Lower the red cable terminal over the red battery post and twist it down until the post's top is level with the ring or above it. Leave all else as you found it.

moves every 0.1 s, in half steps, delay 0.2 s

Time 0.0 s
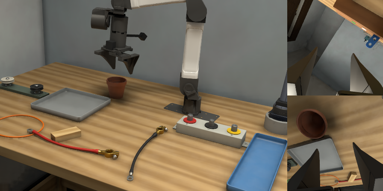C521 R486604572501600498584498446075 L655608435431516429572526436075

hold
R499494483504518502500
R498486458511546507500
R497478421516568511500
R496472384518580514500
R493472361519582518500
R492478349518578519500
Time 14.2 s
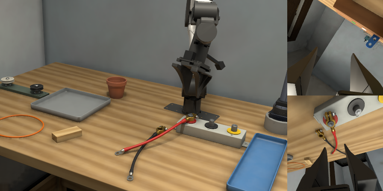C521 R541606523476594474577502436040 L655608435431516429572526436075

done
